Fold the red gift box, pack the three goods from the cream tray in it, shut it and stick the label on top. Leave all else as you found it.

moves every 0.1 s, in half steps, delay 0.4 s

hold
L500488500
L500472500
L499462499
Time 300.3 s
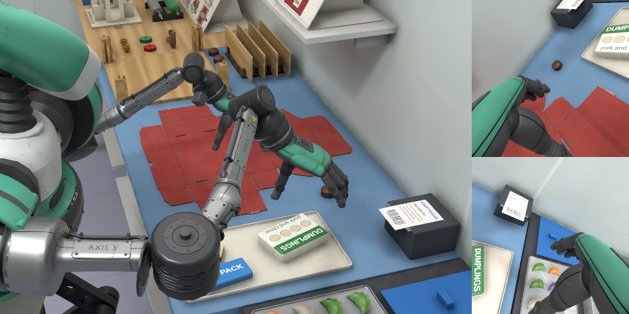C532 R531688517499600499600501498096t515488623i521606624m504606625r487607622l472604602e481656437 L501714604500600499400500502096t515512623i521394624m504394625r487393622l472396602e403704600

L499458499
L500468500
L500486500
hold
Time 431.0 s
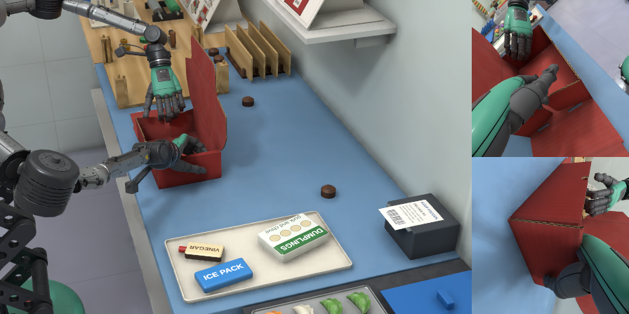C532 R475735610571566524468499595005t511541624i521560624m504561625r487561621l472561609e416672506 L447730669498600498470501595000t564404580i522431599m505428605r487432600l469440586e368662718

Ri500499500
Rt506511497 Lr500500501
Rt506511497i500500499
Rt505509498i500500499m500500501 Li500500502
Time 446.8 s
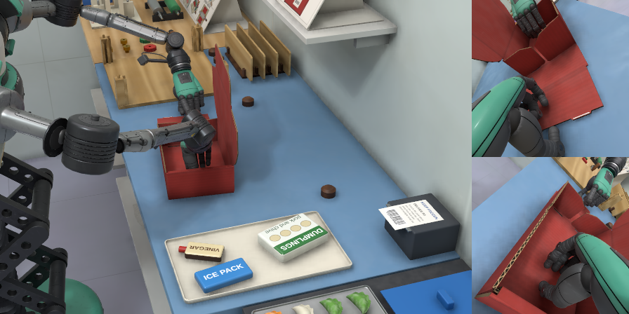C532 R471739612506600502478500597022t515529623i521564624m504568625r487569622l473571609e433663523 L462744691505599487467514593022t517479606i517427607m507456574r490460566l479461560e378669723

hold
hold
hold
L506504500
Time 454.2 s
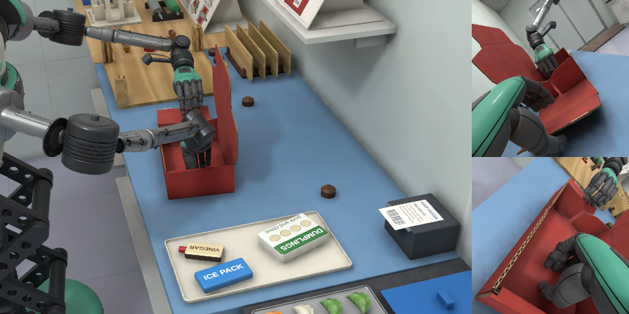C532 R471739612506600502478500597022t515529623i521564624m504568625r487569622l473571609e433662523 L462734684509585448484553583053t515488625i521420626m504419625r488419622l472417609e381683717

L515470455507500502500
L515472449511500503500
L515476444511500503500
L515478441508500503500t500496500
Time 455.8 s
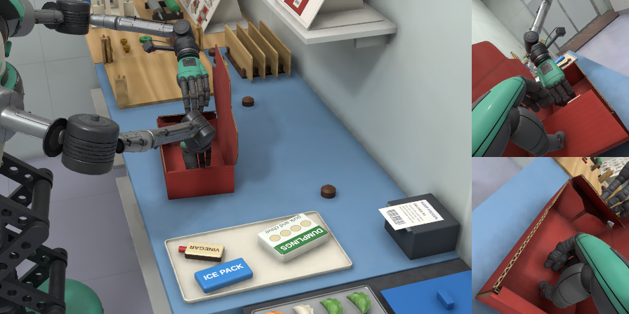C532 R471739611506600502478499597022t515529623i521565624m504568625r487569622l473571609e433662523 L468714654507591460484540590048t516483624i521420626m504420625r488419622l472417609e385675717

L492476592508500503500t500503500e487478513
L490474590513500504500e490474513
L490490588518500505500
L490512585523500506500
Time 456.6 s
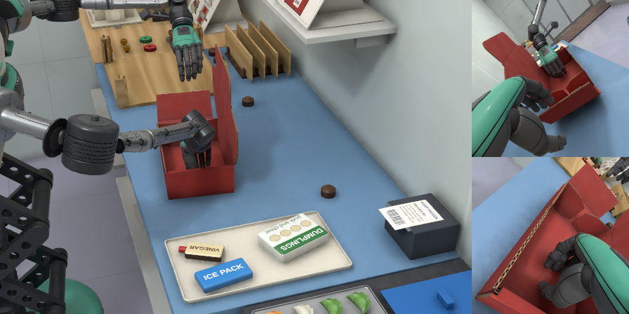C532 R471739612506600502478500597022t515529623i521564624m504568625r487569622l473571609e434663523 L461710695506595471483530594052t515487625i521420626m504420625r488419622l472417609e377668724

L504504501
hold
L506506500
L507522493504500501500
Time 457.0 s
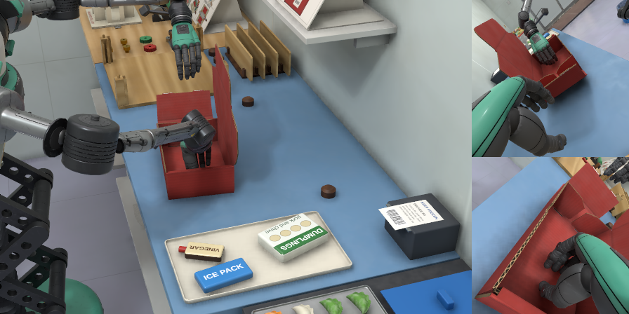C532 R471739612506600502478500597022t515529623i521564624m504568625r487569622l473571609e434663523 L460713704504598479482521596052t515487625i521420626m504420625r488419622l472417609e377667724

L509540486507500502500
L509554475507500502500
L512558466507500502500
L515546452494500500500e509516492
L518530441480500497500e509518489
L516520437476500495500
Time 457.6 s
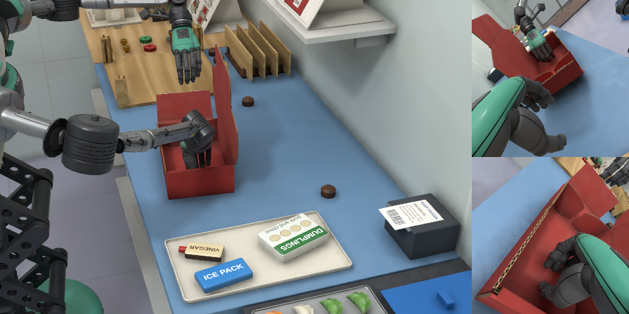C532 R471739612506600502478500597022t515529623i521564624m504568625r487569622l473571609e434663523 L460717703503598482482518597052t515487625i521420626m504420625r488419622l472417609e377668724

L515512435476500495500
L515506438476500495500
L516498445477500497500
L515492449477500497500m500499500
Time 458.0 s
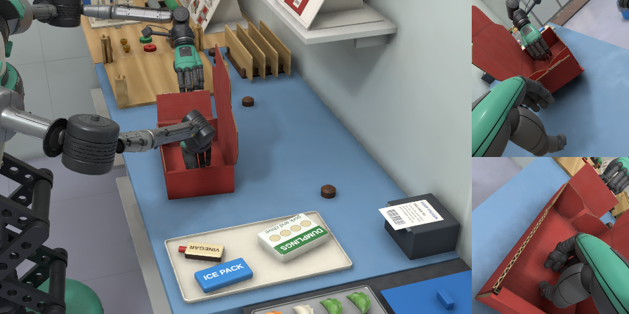C532 R471739612506600502478500597022t515529623i521564624m504568625r487569622l473571609e433663523 L462726693504597478482522596052t515487625i521420626m504420625r488419622l472417609e379672722

L515488449477500497500
L513490451479500498500m500498500
L515492449482500498500i500498500e507512490
L515496446486500497500e509508492
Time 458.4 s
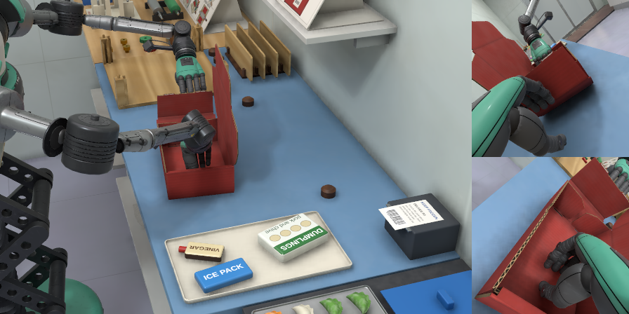C532 R471739612506600502478500597022t515529623i521564624m504568625r487569622l473571609e433663523 L464726679507592461483539590052t515487625i521420626m504421625r488419622l472417609e380677720

L515498446490500498500i500497500m500501500
L513502451i500497500m500501500
L513502454
L513504459500500500500i500499500m500498501
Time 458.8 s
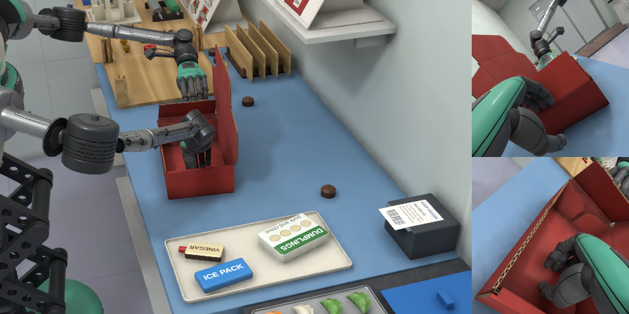C532 R471739612506600502478500597022t515529623i521564624m504568625r487569622l473571609e433663523 L466723668509585447484553583051t515487624i521422625m504419625r488419622l472417609e381681717

L512506466503500500500t500498500i500503500m500500501r500502500l500502500
L510510473517500503500t500495500i500502500
L509514477530500507500t501490499i500505500m500503500r500504500l500504500
L510518485532500508500t501487498i500505499m500503499r500505500l500505500
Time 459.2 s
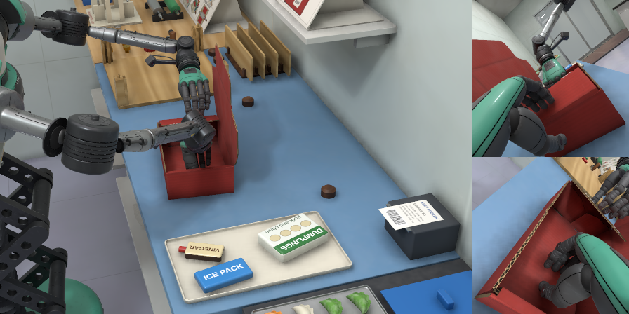C532 R471739612506600502478500597022t515529623i521564624m504568625r487569622l473571609e433663523 L468722657510582443485557580052t515487624i521419625m504421625r488419622l472417609e383682715

L510522487530500505500t500492499i500502500m500501500e516476499
L510528490527500499500m500501500e511480500
L510534490524500493500t499495500e504488501
L510534493520500486500
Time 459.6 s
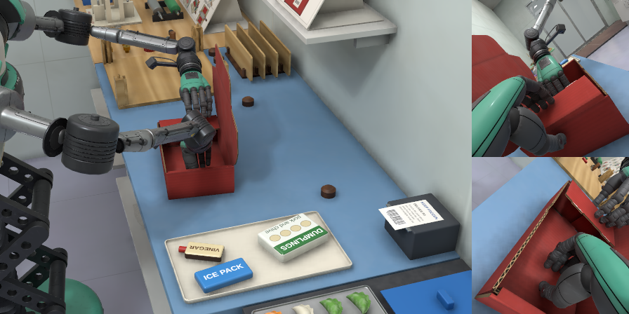C532 R471739612506600502478500597022t515529623i521564624m504568625r487569622l473571609e434663523 L469723651508588453484548587049t515486625i521421625m504422625r488421622l472420609e386681714

L509532497517498480500i500501500
L507532502514498478500
L507530504510500476500t500492499i500502500
L507526504509500475500t500490499i500505500m500503500r500503500l500502500
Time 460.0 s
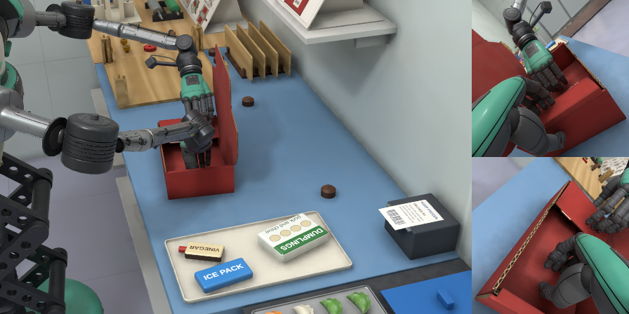C532 R471739612507600502478500597022t515528623i521564624m504568625r487569622l473571609e434663523 L470727651509596473484529594046t516484624i521423625m504423625r488425622l472424609e388676714

L506524506509498475500t500489499i500506500m500504500l500503500
L504520507510498476500t500489499i500507499
L504518507513496479500t500488499i500507499m500504500r500503500l500503500
L504516507519494482500t501488498i500507498m500504499r500503500l500503500
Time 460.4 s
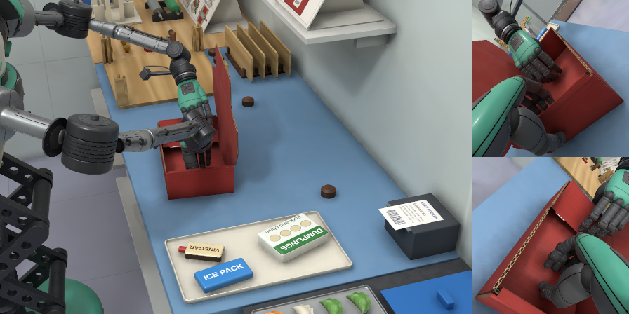C532 R471739612507600502478500597022t515529623i521564624m504568625r487569622l473571609e433663523 L471732651525595483487520597045t515483624i521423625m504423625r488425622l472424609e385677717

L504514507521490485500t501489498i499507499m500505499r500504500l500504500
L504512504526488486500t501489497i499508498m500505499r500504500l500504500e501476507
L504512501526486486500t501490498i499509499e504480504
L504510501523488483500t502489497i500510498m500504499r500502500l500502500
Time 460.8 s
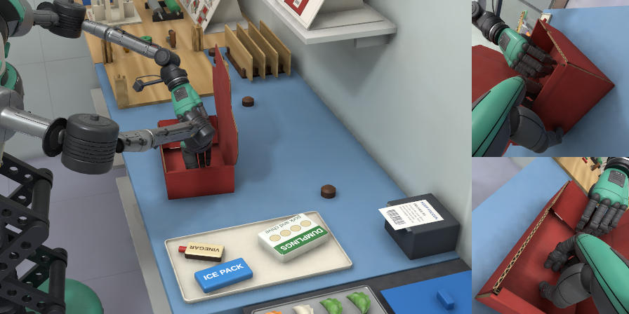C532 R471739612507600502478500597022t515529623i521564624m504568625r487569622l473571609e433663523 L472735653542590492488514598033t515475624i521429625m504427625r488429622l472427609e380677719

L503506503519490482500t502488497i500510498m500503500r500502500l500502500
L506504506507496479500t502486496i500510498m500504500l500502500
L504502507499504476500t502484496i499511498m500504500r500502500l500502500
L503500509495508477500t502483495i499512497m500505499r500502500l500502500
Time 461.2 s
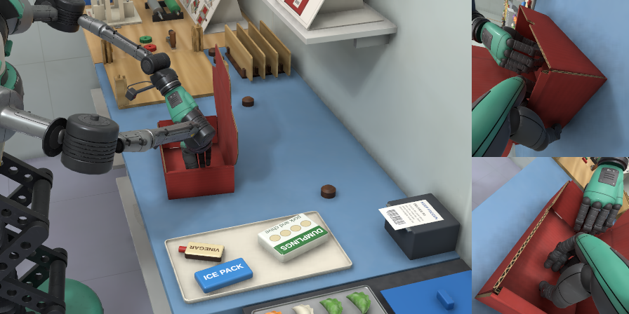C532 R471739611507600502478500597022t515529623i521565624m504568625r487569622l473571609e433663523 L472736654552585511481499598023t515470623i521432624m504433624r488433622l472431609e380673721

L504498507495508480500t502483494i499514496m500506498r500503500l501503500
Lt502482493i499516495m500508497l501503500
Lt500480493i499516496r500502500
L504502504500502497500t500479492i500516495l500502500
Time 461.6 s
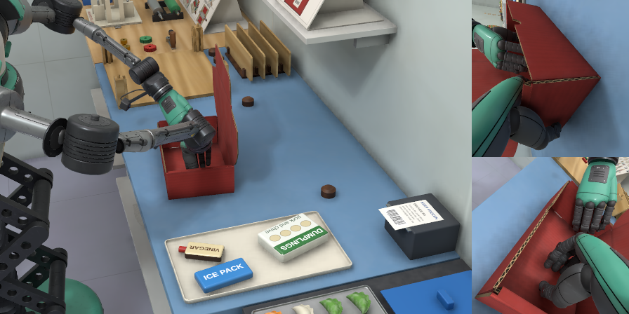C532 R471739611506600502478500597022t515529623i521565624m504568625r487569622l473571609e433663523 L471736655564574517478496598019t515468623i521433624m504435624r488435622l472433609e376675722

Lt500477491i500516495m500507498r500502500
Lt500476491i499517495l500502500
hold
Lt499475490i499517494m501508497r500502500
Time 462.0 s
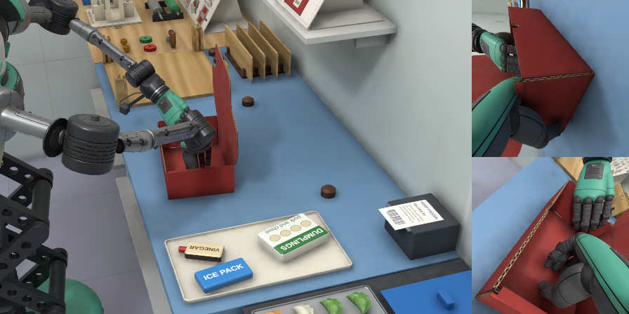C532 R471739611506600502478499597022t515529623i521565624m504568625r487569622l473571609e433662523 L472736655571570514481500598016t517467623i521435625m504437624r488438622l473437609e374675723

hold
L507508504
L506514503r500504498
L504518504
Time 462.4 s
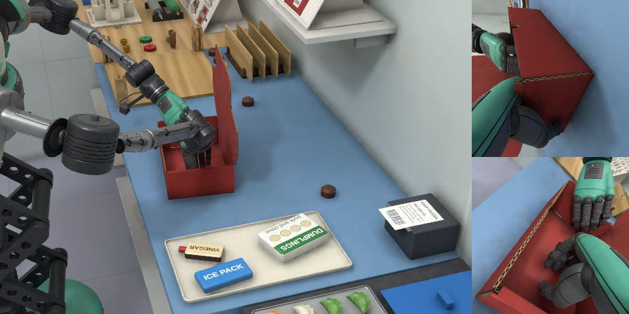C532 R471739611506600502478499597022t515529623i521565624m504568625r487569622l473571609e433662523 L471736655571569514481499598015t517467624i521436625m504438624r488440622l473439609e374675723

R502540493 L506524506
L506530506
L506532506t503474489i499512496m500504498
L506532506
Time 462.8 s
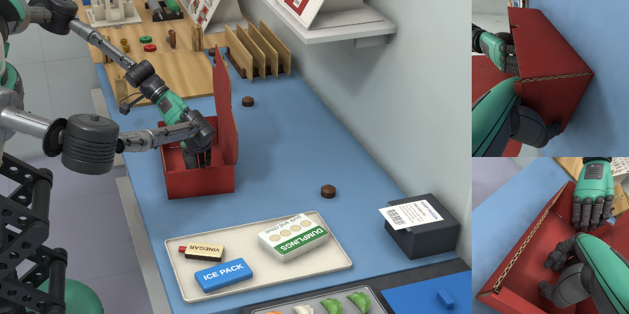C532 R471739611507600502478500597022t515529623i521565624m504568625r487569622l473571609e433663523 L471736655571569514481500598014t516467624i521437625m505439624r488441622l473439609e374675723

L506532506t503474489
R502542493
hold
Lt503477491i499509497m500503499r500501500
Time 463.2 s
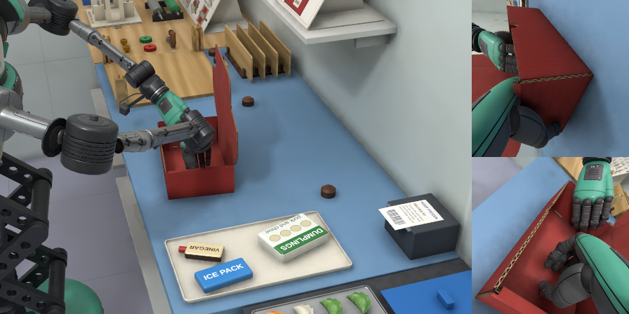C532 R471739611507600502478499597022t515529623i521565624m504568625r487569622l473571609e433663524 L471736655570570515480499598011t515467623i521440624m505441624r488443621l473439609e374676723

L506536506t502481494i500507498m500502500
L506540506t502485495i500505498m500501500
L506542506t502487496i500504499
L507544507t502488496i500503499m500499500
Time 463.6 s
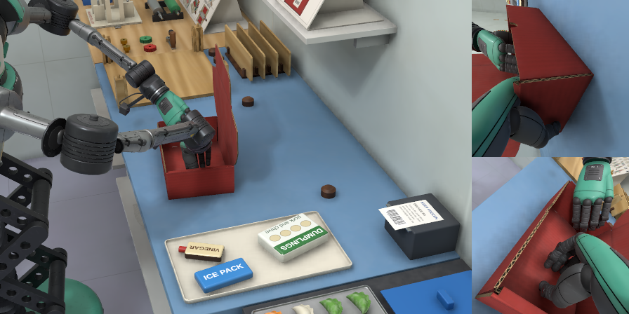C532 R471739611507600502478499597022t514529623i521565624m504568625r487569622l473571609e434663524 L471736655570570515480499598011t515466623i521440624m504441624r488443621l473439609e374676723

L507544507t502489497i500502499
Lt502489497
Lt503490497r500499500
L507542510t503490498i500501500
hold
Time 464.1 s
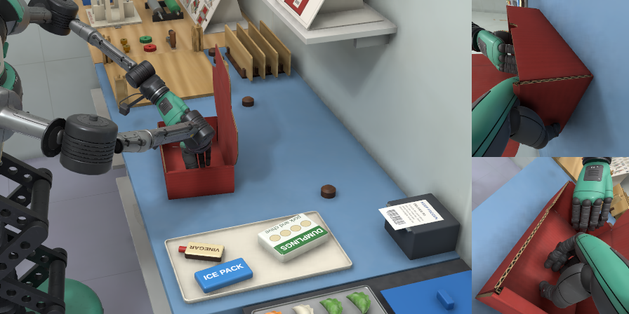C532 R471739611507600502478499598022t514529623i520565624m504568625r487569622l473571609e434663524 L471737655569571515480499598013t513468623i521441624m504441624r488443621l473439609e375676723

hold
Lt503490498i500501500
hold
hold
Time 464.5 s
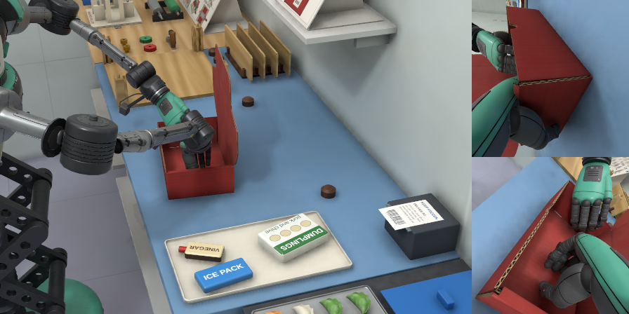C532 R471739611507600502478499598022t514529623i520565624m504568625r487569622l473571609e433663523 L471737654569571514481499598014t512469624i521440624m504440624r488442621l473439609e375675723

L507512510t504487496i500502499
L505492511t505477492i500507497m500503499r500501500
L507488507t505472489i499511496m500505498r500502499
hold
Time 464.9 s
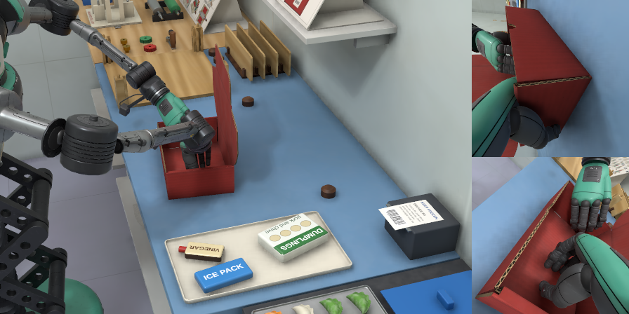C532 R471739611507600502478499598022t514529623i520565624m504568625r487569622l473571609e433663523 L471737654569571514481499598015t512470624i521440624m504440624r488442621l473439609e375676723

R500540492 L504498499t500477490i499509497m500504499r500503499l500502500
Lt499476490i500510497m500504499l500503500
Rt500498501 Lm500505499
Lt498475489i500510496l500503500
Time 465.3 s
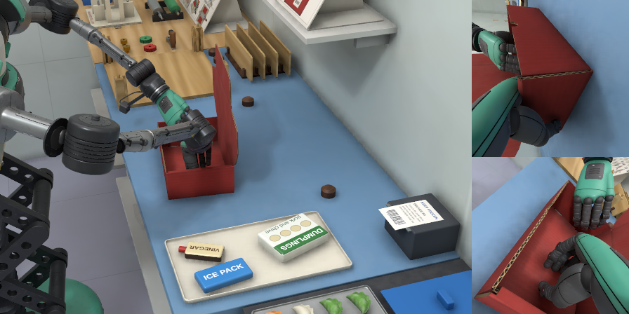C532 R471739612506600502478500597022t515529623i521564624m504568625r487569622l473571609e434663523 L471736656570570515481499598005t517463623i521444623m504443623r488443621l473439609e374675724

hold
Lt497475489l500501500
hold
Lm501505498
Lt496475488
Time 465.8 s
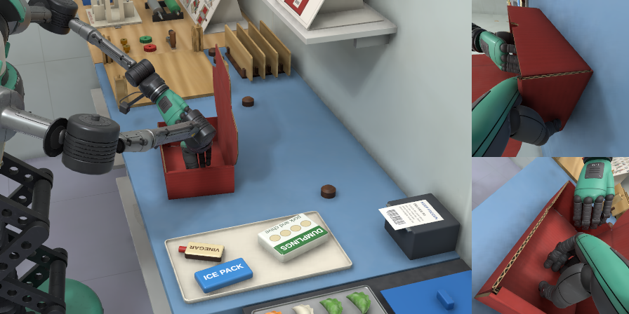C532 R471739612506600502478500597022t515529623i521564624m504568625r487569622l473571609e433663523 L471736656571569514481499598004t517463623i521444624m504444624r487443621l473443609e373675724

Lr501503499
L503498497
hold
Lt495475488i499509496
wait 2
L501500499t494475488m500505497
L501506499
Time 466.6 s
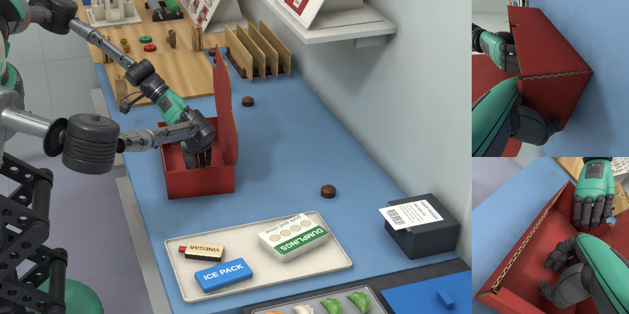C532 R471739612506600502478500597022t515529623i521564624m504568625r487569622l473571609e433662523 L472736656571569514481499598004t517463623i521444624m505444624r488444621l472443609e373675724

L503512497t493475488
L504516499i500509497
L503522500i500508497
L503526500
L504528501t494474488
L504528501t504473488i499509496m500504499r500501500
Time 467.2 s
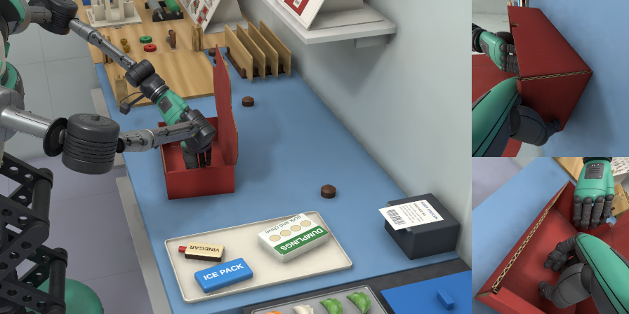C532 R471739612506600502478500597022t515529623i521564624m504568625r487569622l473571609e433662523 L472736656571569514481500598004t516464624i521445623m505444623r488444621l472443609e373675723

hold
hold
L504530501t503478491i499506498m500502499
L504536501t502481493i500504498m500501499
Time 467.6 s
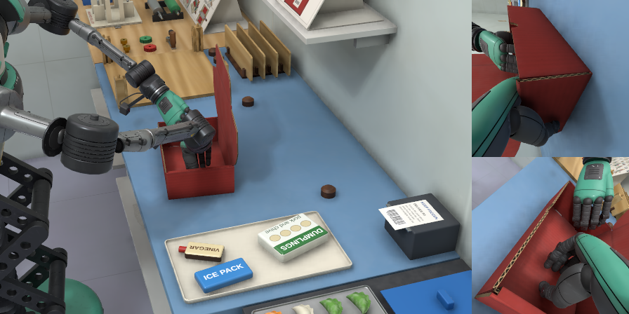C532 R471739612507600502478500597022t515529623i521564624m504568625r487569622l473571609e434663523 L472736655570570514481500598004t514464623i521445623m505445623r488444621l472443609e374675723

L504542501t502484495i500502499
L503544503t502486495m499500500
R502542493 L504546504t502487496i500501500r499500500
Lt502488496i500500501m500499501
L506546506t503488497
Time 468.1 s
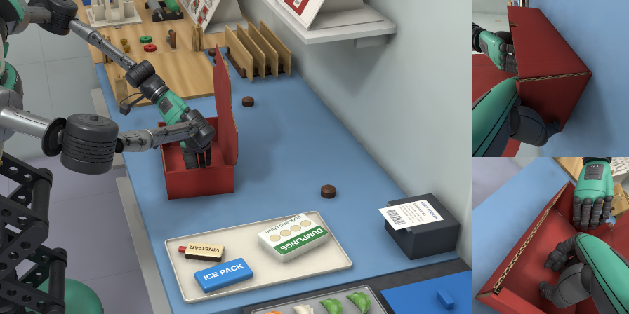C532 R471739612507600502478500598022t515529623i520564624m504568625r487569622l473571609e433663523 L472736655571570514481500598005t515465624i520446623m505445623r488444621l472443609e374676723

Rt501497501
L506544506t503489497i500500499r501500500
hold
Li500499500
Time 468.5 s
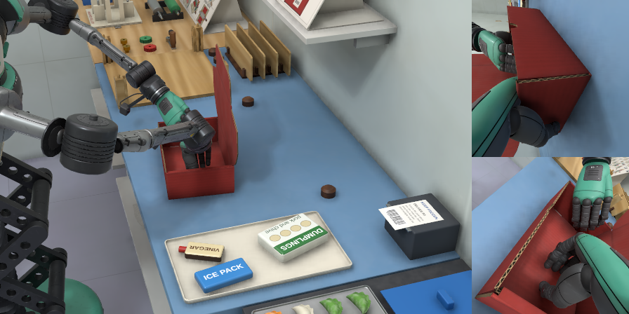C532 R471739611507600502478500598022t514529623i520564624m504568625r487569622l473571609e433663524 L471737655570571513481500598006t513466624i521445624m504444623r487444621l472443609e374675723

R503532492t501498501 L506530506t504490498i500498501m500498501r500499500l500499500
R502514493 L504508507t503497499i500494501m500494501r499494501l500494501
R502504493 L504488507500502494500t503505500i500489501m500490501r500491501l500492500
L503472503500502500500t502508500i500489501m500490500r500491500l499488500
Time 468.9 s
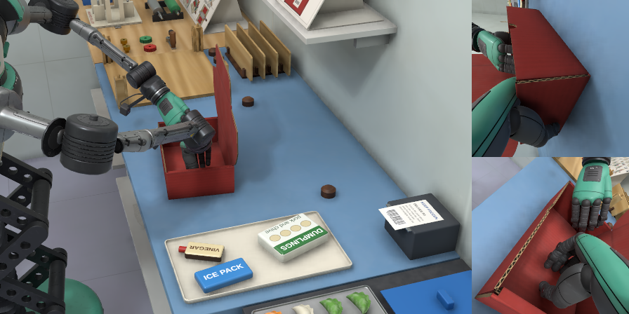C532 R471739612507600502478500598022t514529623i520564624m504568625r487569622l473571609e434663524 L471737655569571513481500598008t512467624i521445623m504444624r488444621l472443609e375675723

R499486496 L499458501498502510500t500509500r500492500l500491500
R497454497 L493454501495502521500t500505500l500494500
R500426500t500498500m500501500e497462486 L491454503488498525500
R500420500e499458490 L493462501481490524500
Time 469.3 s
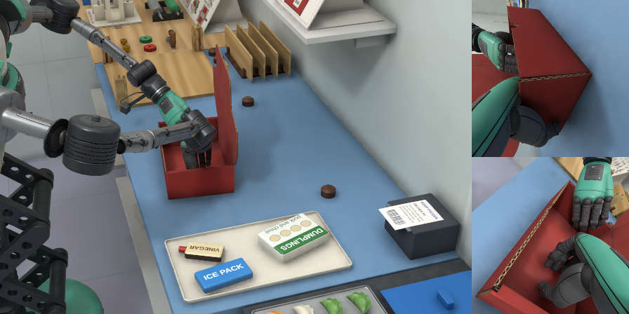C532 R472739611506600501477500597024t515528624i521566625m504568625r487569622l473571609e433662522 L472736655569571513482500598013t515467624i521439624m504438625r487439622l472438610e374674724

R496420487e492462480 L496472504476486521500
R491418462500500500500e478464457 L499480504471484519500
R488436431e466474439 L497486503473484518500
R493466407500502497500e453488426 L499486501473484518500
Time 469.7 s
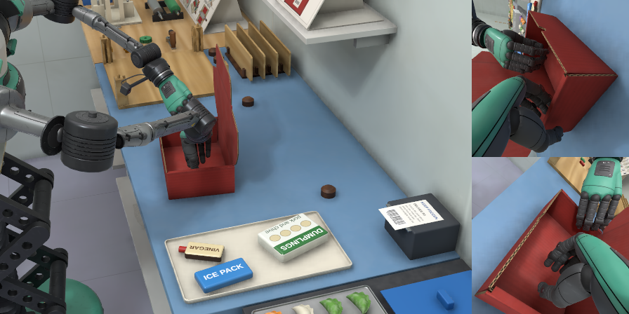C532 R472730610506600501478500597026t515527624i521568625m504568625r487569622l473571609e433658520 L471726655559580510482502598028t515475624i521432625m504432625r487432622l472429609e375667725

R499488392500504497500e446502424 L500488503473486518500
R500498388e443504433 L500490506474486517500
R502500390500502497500t500494500i500506500m500506500r500506500l500506500e441504440 L500492506477486514500t500496500i500504500m500504500r500505500l500505500
R502500390t500489500i500512500m500511500r500510500l500511500e441504445 L500490506477486514500
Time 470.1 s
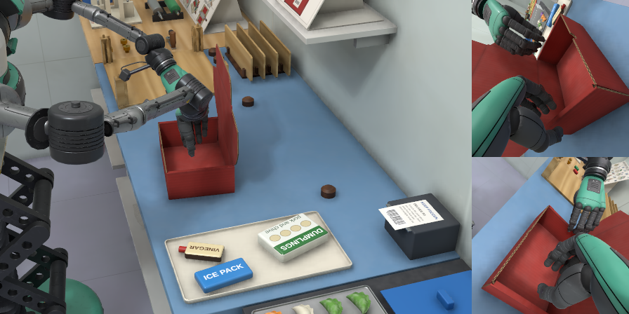C532 R470713603507600501478500597028t515525624i521568625m504569625r487569622l473571609e428650512 L470721656546589499469517594028t515475624i521432625m504432625r487432622l472429609e374665726

R500504388499502499500t500484500i500517500m500515500r500512500l500516500e441508451 L499496504477488517500i500504500r500505500l500505500
R504498390499504499500t500482500i500518500m500516500r500514500l500514499e443506458 L501492504477486517500t500497500i500504500m500504500r500505500l500506500
R503498391500504497500t500482500i500518500m500518500r500516500l500513497e447504465 L500492506477486517500t500497500i500504500m500504500r500505500l500506500
R502500390500502497500t500485501i500517500m500519500r500520500l500512496 L497494506476486515500i500504500m500504500r500505500l500506500
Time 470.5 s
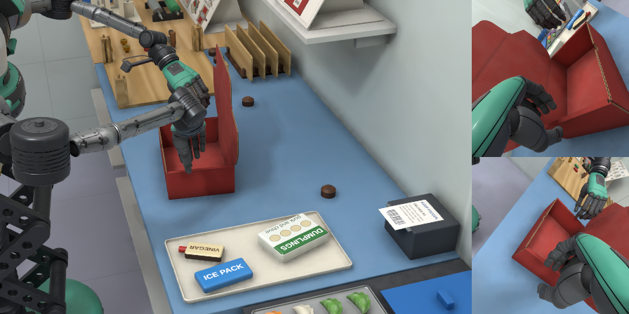C532 R470711579510599502480500598030t515524624i521569626m504570625r487570622l473572609e416650497 L469718656536592486457530585027t515475624i521433625m504432625r487432622l472430609e372666726

R500500388497502497500t500484498i500512499m500517500r500519499l500512495 L497492506474486517500t500497500i500504500m500504500r500505500l501506500
R502500390499504499500t500489498i500507499r500513499l499509496 L498492507474486517500t500497500i500504500m500504500r500505500l501506500
R502500390500504497500i500504499r500507499l499506497 L500494508474486517500t500497500i500505500m500504500r500505500l500506500
R502500390 L500496506476486518500t500496500i500505500m500504500r500505500l500504500
